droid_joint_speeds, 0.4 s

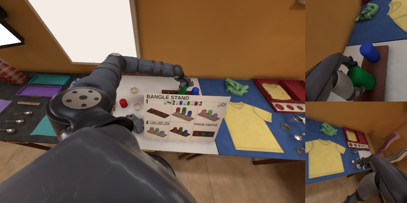R joints 64 64 -29 114 -111 99 -146, 503 -346 1182, 0 0 -100, 100 0 0, 96, tips 15 -12 123, 21 106 124, 4 106 125, -13 107 122, -28 104 102. L joints 66 50 -85 91 48 -48 46, 617 251 875, 0 0 -100, -99 15 0, 42, tips 14 -18 124, 24 -76 125, 6 -75 125, -10 -43 56, -22 -42 51. Torso joints 732. Base. Head 45 55. Camera 101 51 1433, 41 40 -82, 71 -71 0

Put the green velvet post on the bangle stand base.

[0.01, -0.01, -0.01, -0.01, -0.01, 0.00, 0.00, 0.00, 0.000, 0.000, 0.000, 0.000, 0.000, 0.000, 0.000, 0.000, 0.000, 0.000, 0.000, 0.000, 0.000, 0.000, 0.000, -0.03, -0.02, 0.00, -0.04, -0.01, 0.03, -0.01, 0.71, 0.002, -0.004, 0.000, 0.000, 0.000, 0.000, 0.000, 0.000, 0.000, 0.000, 0.000, 0.000, 0.000, 0.000, 0.000, -0.001, 0.000, 0.000, 0.000, 0.00, 0.00]
